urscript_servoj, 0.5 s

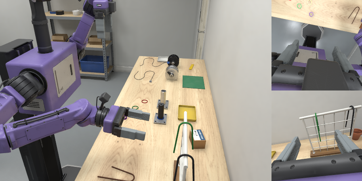R joints 132 94 46 136 -6 52 69, 556 -330 222, 99 -1 -13, -1 -100 0, 94. L joints 150 1 81 61 89 146 -172, 356 -46 449, 0 0 -100, 0 -100 0, 94. Torso joints 696. Camera 641 -932 670, -16 87 -47, 98 18 -1
servoj([2.3004, 1.6335, 0.8088, 2.3747, -0.1035, 0.9017, 1.1961]) # right
rq_move(0) # right
servoj([2.6169, 0.0236, 1.4112, 1.0610, 1.5579, 2.5431, -3.0034]) # left
rq_move(0) # left
set_torso([0.696])

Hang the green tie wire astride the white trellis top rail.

halt
